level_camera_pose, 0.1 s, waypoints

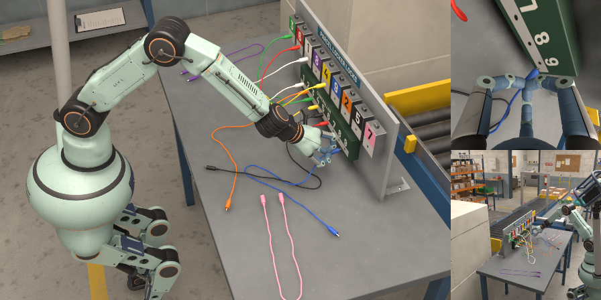R 242 1171 1172, 69 71 18, 57 -36 -74, 1, tips 0 -9 133, 5 3 130, -8 7 134. Base. Camera 2088, -4 70 72, 100 6 0
R561793543569571518557464426001t500500500i500500500m500500500 B500500500

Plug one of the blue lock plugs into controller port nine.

R562793544565574515557466425000t500510493i492495494m512491490 B501500500
